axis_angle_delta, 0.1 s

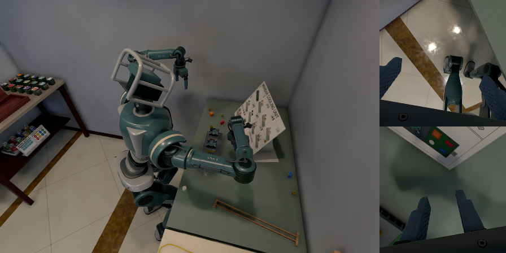R 449 -255 104, 13 -16 -98, 26 -95 19, 37. L 385 288 280, 0 0 -100, 0 -100 0, 110. Base. Camera -154 -761 1011, 35 63 -69, 86 -51 -2

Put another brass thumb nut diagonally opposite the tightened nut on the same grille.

right position: 0.6 -2.7 0.1; rotation: -0.28 0.06 0.96 9.9
left position: 0.0 0.0 0.0
base: 0.0 0.0 0.0
